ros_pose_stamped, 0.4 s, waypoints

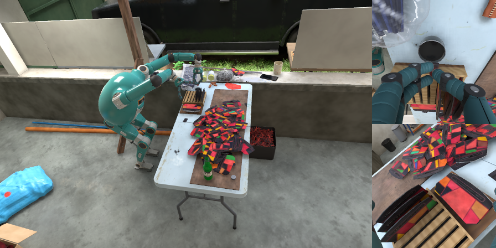R 567 88 153, 75 -29 -59, -55 -78 -31, 126, tips 0 -94 132, 12 91 135, -12 93 134. L 594 321 92, 1 -34 -94, 100 1 1, 0, tips 0 6 144, 12 -9 146, -12 -9 146. Base. Camera 1077 -1576 1312, -25 71 -66, 97 23 -11
right_pose: {position: {x: 0.5666, y: 0.0884, z: 0.1535}, orientation: {x: -0.828, y: 0.332, z: -0.451, w: 0.004}}
right_gripper: {position: 0.1261}
right_thumb: {thumb_x: 0.0000, thumb_y: -0.0940, thumb_z: 0.1325}
right_index: {index_x: 0.0115, index_y: 0.0914, index_z: 0.1347}
right_middle: {middle_x: -0.0115, middle_y: 0.0934, middle_z: 0.1342}
left_pose: {position: {x: 0.5941, y: 0.3208, z: 0.0924}, orientation: {x: 0.694, y: 0.699, z: -0.120, w: 0.125}}
left_gripper: {position: 0.0000}
left_thumb: {thumb_x: 0.0000, thumb_y: 0.0058, thumb_z: 0.1444}
left_index: {index_x: 0.0115, index_y: -0.0087, index_z: 0.1459}
left_middle: {middle_x: -0.0115, middle_y: -0.0087, middle_z: 0.1460}
base: {forward: 0.0000, left: 0.0000, turn_left: 0.000}

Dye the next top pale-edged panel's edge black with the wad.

right_pose: {position: {x: 0.5778, y: 0.0456, z: 0.1298}, orientation: {x: -0.801, y: 0.560, z: -0.213, w: -0.001}}
right_thumb: {thumb_x: 0.0000, thumb_y: -0.0934, thumb_z: 0.1325}
right_index: {index_x: 0.0115, index_y: 0.0926, index_z: 0.1338}
right_middle: {middle_x: -0.0115, middle_y: 0.0930, middle_z: 0.1335}
left_pose: {position: {x: 0.5944, y: 0.3208, z: 0.0923}, orientation: {x: 0.694, y: 0.699, z: -0.120, w: 0.125}}
left_gripper: {position: 0.0005}
left_thumb: {thumb_x: 0.0000, thumb_y: -0.0171, thumb_z: 0.1304}
left_index: {index_x: 0.0115, index_y: 0.0094, index_z: 0.1369}
left_middle: {middle_x: -0.0115, middle_y: 0.0093, middle_z: 0.1368}
base: {forward: -0.0002, left: -0.0001, turn_left: 0.000}
